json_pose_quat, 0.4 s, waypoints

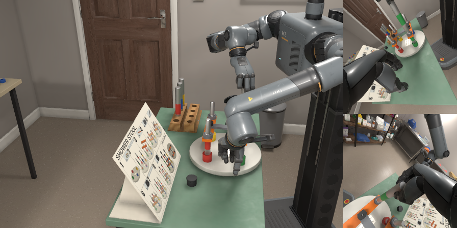R 350 122 359, 0 2 -100, -1 100 2, 20, tips 17 29 123, 25 65 124, 6 64 124, -14 43 57. L 480 401 232, 0 0 -100, -1 100 0, 49, tips 17 -14 124, 26 -79 125, 6 -80 124, -13 -41 67. Base. Camera 800 1314 916, -12 -88 -46, -99 15 -3
{"right": {"position": [0.350, 0.122, 0.359], "rotation": [0.002, 0.007, -1.000, -0.009], "gripper": 0.020, "thumb": [0.017, 0.029, 0.123], "index": [0.025, 0.065, 0.124], "middle": [0.006, 0.064, 0.124], "ring": [-0.014, 0.043, 0.057]}, "left": {"position": [0.480, 0.401, 0.232], "rotation": [0.000, 0.005, -1.000, -0.002], "gripper": 0.049, "thumb": [0.017, -0.014, 0.124], "index": [0.026, -0.079, 0.125], "middle": [0.006, -0.080, 0.124], "ring": [-0.013, -0.041, 0.067]}, "base": [0.000, 0.000, 0.000]}

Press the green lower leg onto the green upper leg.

{"right": {"position": [0.350, 0.121, 0.343], "rotation": [0.004, 0.007, -1.000, -0.007], "gripper": 0.005, "thumb": [0.021, 0.061, 0.110], "index": [0.024, 0.047, 0.118], "middle": [0.006, 0.049, 0.117], "ring": [-0.013, 0.042, 0.057]}, "left": {"thumb": [0.017, -0.014, 0.123], "ring": [-0.013, -0.040, 0.066]}}
